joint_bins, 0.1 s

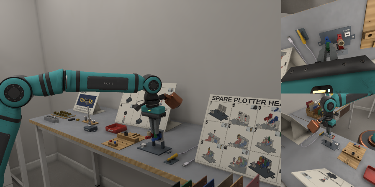R joints 13 19 79 1 80 -30, 838 -175 105, 3 0 -100, -29 96 0, 12. Camera 286 -1141 491, 45 88 -18, 88 -46 -8

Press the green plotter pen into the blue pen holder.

128 128 128 128 128 128 50
